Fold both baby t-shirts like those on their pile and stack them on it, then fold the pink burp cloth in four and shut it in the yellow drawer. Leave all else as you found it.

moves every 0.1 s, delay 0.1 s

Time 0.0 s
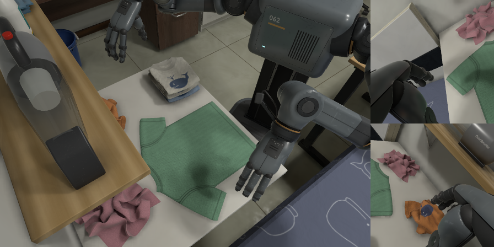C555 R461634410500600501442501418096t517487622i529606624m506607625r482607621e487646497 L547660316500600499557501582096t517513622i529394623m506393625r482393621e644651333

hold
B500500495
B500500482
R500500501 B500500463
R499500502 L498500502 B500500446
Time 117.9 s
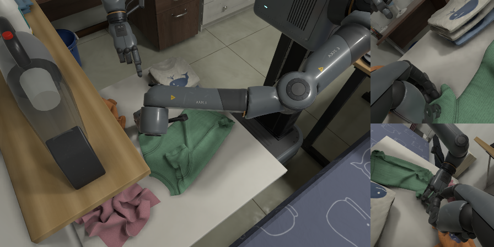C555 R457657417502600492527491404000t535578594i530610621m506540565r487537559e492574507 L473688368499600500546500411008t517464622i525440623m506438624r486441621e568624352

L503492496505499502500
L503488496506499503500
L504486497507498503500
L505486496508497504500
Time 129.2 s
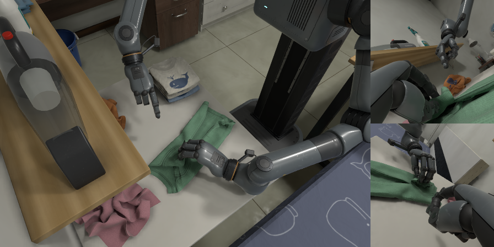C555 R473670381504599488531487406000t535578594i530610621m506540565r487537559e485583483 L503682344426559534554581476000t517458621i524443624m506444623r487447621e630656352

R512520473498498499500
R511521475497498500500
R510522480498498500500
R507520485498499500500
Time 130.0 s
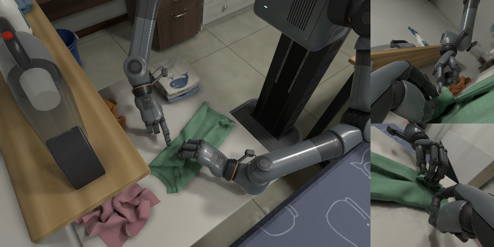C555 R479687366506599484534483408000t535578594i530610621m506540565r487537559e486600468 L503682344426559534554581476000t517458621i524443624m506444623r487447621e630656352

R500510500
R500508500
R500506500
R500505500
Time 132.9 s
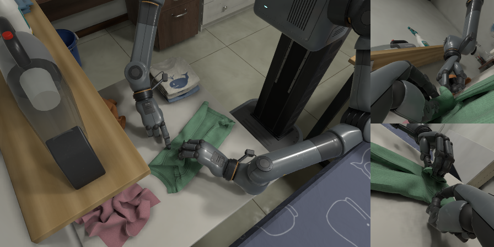C555 R479692366506598484534483408000t535578594i530610621m506540565r487537559e487605468 L503682344426559534553581476000t517458621i524443624m506444623r487447621e630656352

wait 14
R500502500
R500504500i500500501
Ri500499500
Ri500499500
Ri500498500 L500500500
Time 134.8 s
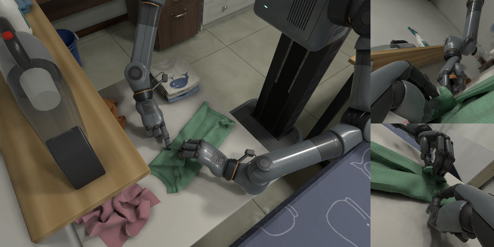C555 R479693366506598483534482408000t535578594i530611621m506540565r487537559e487606468 L503682344426559534553581475000t517458621i524443624m506444623r487447621e630656352

hold
Ri500497501
R500502500
R500504500i500497502
R500505500
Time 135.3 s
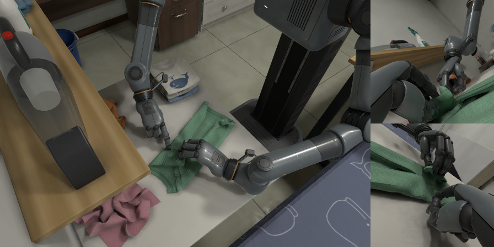C555 R479693366506598483534482408000t535578594i530611620m506540565r487537559e487606468 L503681344426559534553581476000t517458621i524443624m506444623r487447621e630656352

Ri500496502
hold
Ri500495502
hold
Ri499494502
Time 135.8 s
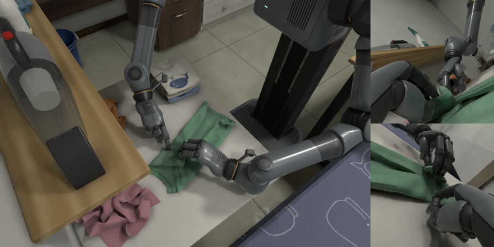C555 R479693366506598482534481408000t535578594i530612620m506540565r487537559e487607468 L503681344426559534553581475000t517458621i524443624m506444623r487447621e630656352

L500501499500500499500
L501501498499500498500t501495499
L501501498499500498500t501496499i500505499m500501500
L501501499499500497500t501497499
Ri499494502 L501501499498500496500t501500500i500503499m500501500r500499500
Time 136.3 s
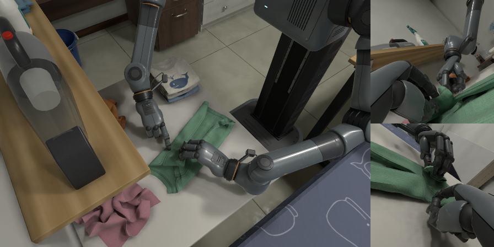C555 R479693366506598482534481408000t535578594i530611620m506540565r487537559e487607468 L503682343427560533555580475000t517458622i524443624m506444623r487447621e631655351

L502501498498500495500t500505501i500499499m500498500r500495500
L502501498498500494500t500507501i500497500m500497500r499494500
L502500498496501492500t500508502i500495501m500496501r499493500
Ri499493502 L502500497495500491500t500505501
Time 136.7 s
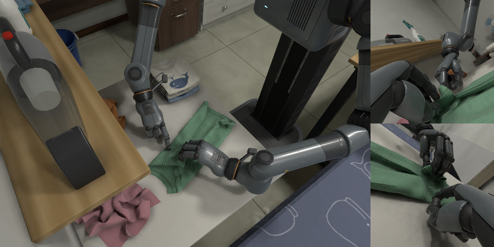C555 R479693366506598482534481408000t535578594i530611620m506540565r487537559e487607468 L504682343432567531561575473003t517462623i524442624m506442624r487443621e632652348

L502500497495500489500t500504500m500497500r500497500
L502501498495500488500t500502500i500499500m500498500
L502501498494500487500i500499500r500499500
L503501498494500487500t500501500
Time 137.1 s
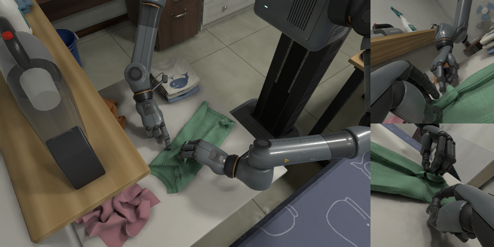C555 R479693366506598482534481408000t535578594i530610620m506540565r487537559e487607468 L506683341444578526571562467013t517468623i525439625m506438624r486438621e634644340

L503501497494501486500i500499500m500499500r500499500
L502502497494501485500e491472481
L502502497493500485500t500501500
Ri499493503 L503502497493500485500
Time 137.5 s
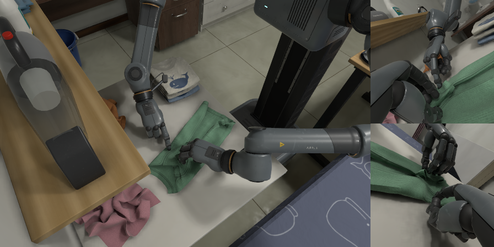C555 R479693366506598482534481408000t535578594i530610620m506540565r487537559e487607468 L508684340462591518582542462015t517469623i525438625m506437624r486437621e631633331

L503502496493500486500
L503501496494500487500
L504501496495500488500
L505501495495500490500
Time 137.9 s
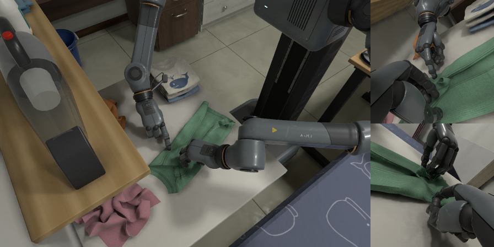C555 R479693366506598482534481408000t535578594i530610621m506540565r487537559e487607468 L510684338481598508589521459016t517470623i525437625m506437624r486437621e627626327

L505501494496500491500
L506502495496500492500
L505501495497500493500
Ri499492502 L505501495498500495500
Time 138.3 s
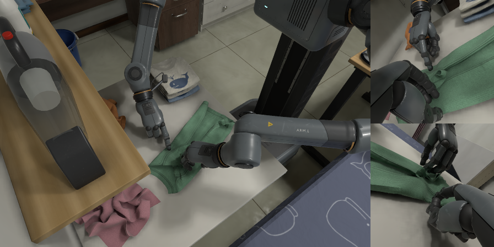C555 R479693366506598482534481408000t535578594i530610621m506540565r487537559e487607468 L513685335495600502591505458016t517470624i525437625m506437624r486437621e624623326

L505499494i500499500m500499500r500499500
L506496495
L506493496500500499500t500501500i500499500m500499500r500499500
Ri499493503 L505490495i500499500r500499500
